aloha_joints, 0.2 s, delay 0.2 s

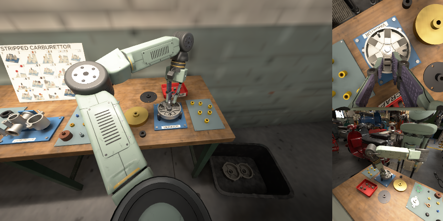R joints -35 110 87 90 61 110 152, 680 -76 95, -28 16 -94, 50 87 0, 18. Torso joints 552. Base. Head -5 46. Camera 236 -7 482, 69 -6 -72, -9 -100 0
[-0.606, 1.921, 1.514, 1.570, 1.066, 1.922, 2.647, 0.15, 0.552, 0.000, 0.000, 0.000, -0.091, 0.809]

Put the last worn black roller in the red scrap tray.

[-0.608, 1.913, 1.518, 1.576, 1.069, 1.915, 2.643, 0.15, 0.552, 0.000, 0.000, 0.000, -0.092, 0.809]
